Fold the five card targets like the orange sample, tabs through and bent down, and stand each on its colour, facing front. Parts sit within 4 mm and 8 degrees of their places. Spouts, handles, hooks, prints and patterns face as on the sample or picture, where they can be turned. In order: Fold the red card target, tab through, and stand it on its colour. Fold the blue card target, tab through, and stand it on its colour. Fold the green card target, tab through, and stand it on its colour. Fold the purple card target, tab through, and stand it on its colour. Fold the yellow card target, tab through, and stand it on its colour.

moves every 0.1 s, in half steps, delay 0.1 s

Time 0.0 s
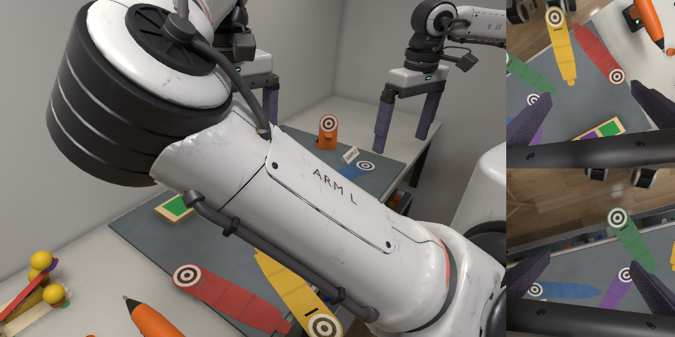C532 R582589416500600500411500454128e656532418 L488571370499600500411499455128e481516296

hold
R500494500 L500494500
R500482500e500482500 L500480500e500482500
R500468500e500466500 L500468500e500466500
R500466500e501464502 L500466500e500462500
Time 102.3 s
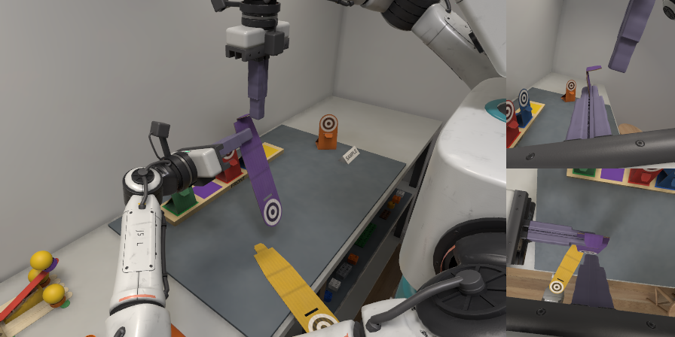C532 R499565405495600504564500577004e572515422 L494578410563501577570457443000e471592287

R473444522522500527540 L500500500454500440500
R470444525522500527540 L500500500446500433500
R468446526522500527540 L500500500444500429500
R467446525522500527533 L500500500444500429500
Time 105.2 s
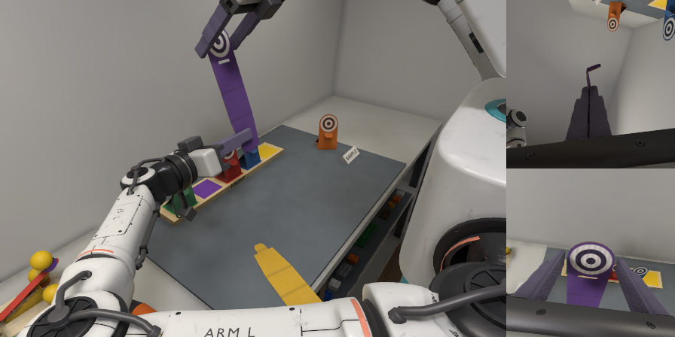C532 R478536422446571544563500577082e583503420 L494578410563500577428538559000e462566285

hold
hold
R500500500500500500479
hold
hold
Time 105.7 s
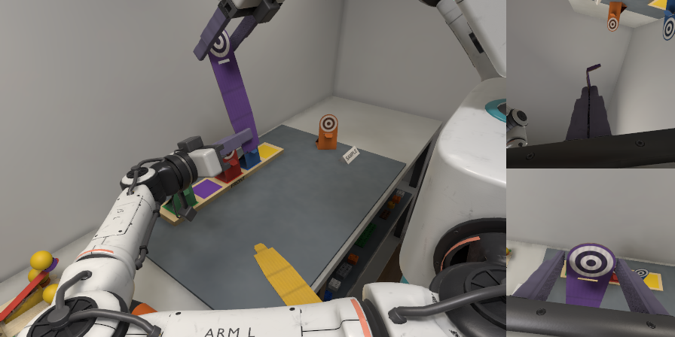C532 R477537423445571544563500578082e583504420 L494578410564500577428538559000e462566285

hold
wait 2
R501498497500500500493 L500500500501500502500
R508496494e506490495 L500500500511500514500
R516494488500500500504 L500500500523500529500
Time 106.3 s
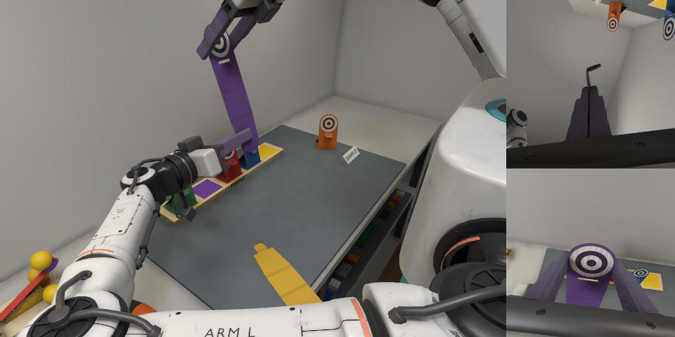C532 R477537423445571544563500578067e583504420 L494578410564500577428537559000e462566285

R524492482 L500500500534500543500
R531494476 L500500500544500554500
R535500472 L500500500552500566500
R540504468500502500500 L500500500558500574500
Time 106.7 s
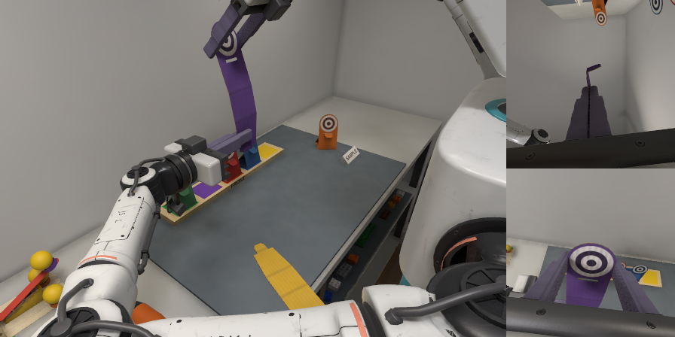C532 R482535419445571545563500578067e586501420 L494578410564500577423498564000e463570284

R540512468 L500500500562500579500
R539520470 L500500500562500579500
R536528474 L501500502562500579500e507522501
R531532476 L501500502562500579500
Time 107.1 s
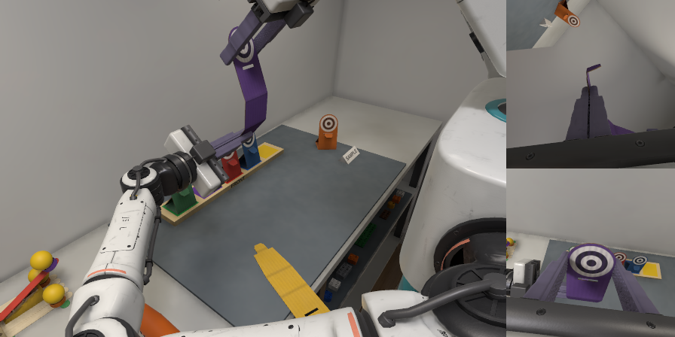C532 R491538412445570545563500577067e591499421 L494578410564501577445431546000e465576284

R525536479 L500500500564498578500
R521540483499500498500 L500500500563498576500
R514542489 L498500501561500577500
R510542493 L500500500562500579500
